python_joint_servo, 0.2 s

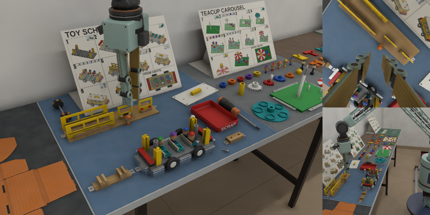R joints 55 44 80 1 58 -2, 538 -733 128, -1 2 -100, -81 -58 -1, 33. Torso joints 22. Base. Camera 860 -19 579, -44 -72 -54, -86 51 2
arm.servo_j([0.968, 0.765, 1.391, 0.011, 1.009, -0.028])
arm.gripper.move(0.033)
torso.move(0.022)
base.move(0.000, 0.000, 0.000)

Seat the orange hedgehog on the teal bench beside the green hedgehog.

arm.servo_j([0.975, 0.797, 1.403, 0.003, 0.938, 0.057])
